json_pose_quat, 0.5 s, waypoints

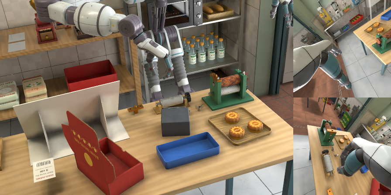R 620 -252 199, 0 -1 -100, 69 72 0, 37, tips 22 29 153, 29 86 155, 6 87 155. L 546 422 299, 0 0 -100, -100 0 0, 119, tips 21 14 152, 30 -130 154, 6 -130 154. Base. Camera 2025 -712 959, -83 23 -51, 31 95 -9
{"right": {"position": [0.620, -0.252, 0.199], "rotation": [0.003, 0.375, 0.927, -0.004], "gripper": 0.037, "thumb": [0.022, 0.029, 0.153], "index": [0.029, 0.086, 0.155], "middle": [0.006, 0.087, 0.155]}, "left": {"position": [0.546, 0.422, 0.299], "rotation": [0.000, 0.707, -0.707, -0.002], "gripper": 0.119, "thumb": [0.021, 0.014, 0.152], "index": [0.030, -0.130, 0.154], "middle": [0.006, -0.130, 0.154]}, "base": [0.000, 0.000, 0.000]}

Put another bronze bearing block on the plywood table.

{"right": {"position": [0.663, -0.046, 0.197], "rotation": [0.000, 0.094, 0.996, 0.001], "index": [0.029, 0.086, 0.154]}, "left": {"position": [0.546, 0.423, 0.300], "rotation": [0.000, 0.707, -0.707, 0.000]}}
